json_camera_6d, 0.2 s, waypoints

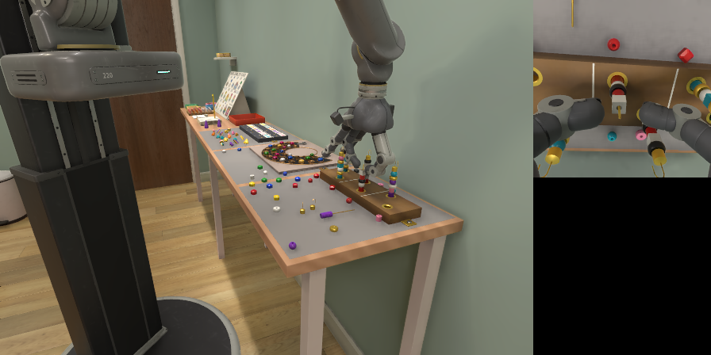R 235 -20 742, 2 91 42, -38 -38 84, 28, tips 0 -27 158, 30 120 161, 0 24 160, -30 120 161. Base. Camera 1138, -3 -93 -36
{"arm": {"position": [0.235, -0.020, 0.742], "rotation": [-0.927, 0.173, -0.334, -0.375, -0.381, 0.845], "gripper": 0.028, "thumb": [0.000, -0.027, 0.158], "index": [0.030, 0.120, 0.161], "middle": [0.000, 0.024, 0.160], "ring": [-0.030, 0.120, 0.161]}, "base": [0.000, 0.000, 0.000]}

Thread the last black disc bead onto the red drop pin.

{"arm": {"position": [0.235, -0.020, 0.742], "rotation": [-0.927, 0.173, -0.334, -0.375, -0.381, 0.845], "gripper": 0.029, "thumb": [0.000, -0.027, 0.158], "index": [0.030, 0.125, 0.157], "middle": [0.000, 0.025, 0.160], "ring": [-0.030, 0.125, 0.157]}, "base": [0.000, 0.000, 0.001]}
